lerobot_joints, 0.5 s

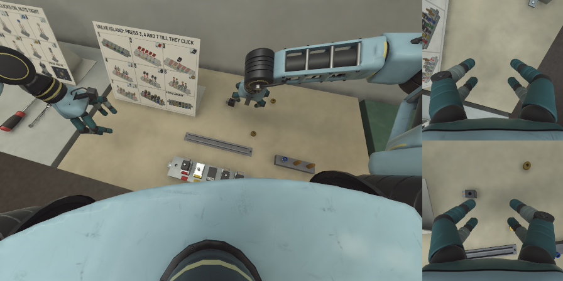R joints 101 47 -111 123 -115 82 17, 462 -186 135, 38 -20 -90, -46 -89 1, 55, tips 19 -36 131, 19 36 131, -19 36 131, -19 -36 131. L joints 103 87 -104 119 101 -82 31, 388 321 166, 0 -22 -98, -100 2 0, 58, tips 19 37 131, 19 -37 131, -19 -36 131, -19 37 131. Torso joints 714. Base. Camera 111 -5 570, 39 -4 -92, -9 -100 0
{"right_j1.pos": 101.2, "right_j2.pos": 47.2, "right_j3.pos": -111.0, "right_j4.pos": 123.4, "right_j5.pos": -115.5, "right_j6.pos": 82.0, "right_j7.pos": 17.1, "right_grip.pos": 50, "right_thumb_x.pos": 18.6, "right_thumb_y.pos": -35.8, "right_thumb_z.pos": 131.3, "right_index_x.pos": 18.6, "right_index_y.pos": 35.9, "right_index_z.pos": 131.1, "right_middle_x.pos": -18.6, "right_middle_y.pos": 35.8, "right_middle_z.pos": 130.9, "right_ring_x.pos": -18.6, "right_ring_y.pos": -36.4, "right_ring_z.pos": 130.9, "left_j1.pos": 103.1, "left_j2.pos": 86.5, "left_j3.pos": -103.6, "left_j4.pos": 119.3, "left_j5.pos": 100.9, "left_j6.pos": -82.4, "left_j7.pos": 30.6, "left_grip.pos": 52, "left_thumb_x.pos": 18.6, "left_thumb_y.pos": 37.1, "left_thumb_z.pos": 131.2, "left_index_x.pos": 18.6, "left_index_y.pos": -36.8, "left_index_z.pos": 131.3, "left_middle_x.pos": -18.6, "left_middle_y.pos": -36.3, "left_middle_z.pos": 130.8, "left_ring_x.pos": -18.6, "left_ring_y.pos": 36.8, "left_ring_z.pos": 131.0, "t1.pos": 714.4, "forward.pos": 0.0, "left.pos": 0.0, "turn_left.pos": 0.0}

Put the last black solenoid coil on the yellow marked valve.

{"right_j1.pos": 91.8, "right_j2.pos": 30.9, "right_j3.pos": -110.5, "right_j4.pos": 95.6, "right_j5.pos": -117.1, "right_j6.pos": 72.9, "right_j7.pos": 9.9, "right_grip.pos": 49, "right_thumb_x.pos": 18.6, "right_thumb_y.pos": -35.6, "right_thumb_z.pos": 131.3, "right_index_x.pos": 18.6, "right_index_y.pos": 35.6, "right_index_z.pos": 131.0, "right_middle_x.pos": -18.6, "right_middle_y.pos": 35.4, "right_middle_z.pos": 130.9, "right_ring_x.pos": -18.6, "right_ring_y.pos": -36.7, "right_ring_z.pos": 130.9, "left_j1.pos": 103.1, "left_j2.pos": 86.7, "left_j3.pos": -103.6, "left_j4.pos": 119.5, "left_j5.pos": 100.9, "left_j6.pos": -82.5, "left_j7.pos": 30.7, "left_grip.pos": 52, "left_thumb_x.pos": 18.6, "left_thumb_y.pos": 36.7, "left_thumb_z.pos": 131.1, "left_index_x.pos": 18.6, "left_index_y.pos": -36.6, "left_index_z.pos": 131.3, "left_middle_x.pos": -18.6, "left_middle_y.pos": -36.2, "left_middle_z.pos": 130.7, "left_ring_x.pos": -18.6, "left_ring_y.pos": 37.1, "left_ring_z.pos": 131.1, "t1.pos": 714.5, "forward.pos": -0.1, "left.pos": 0.2, "turn_left.pos": 0.0}
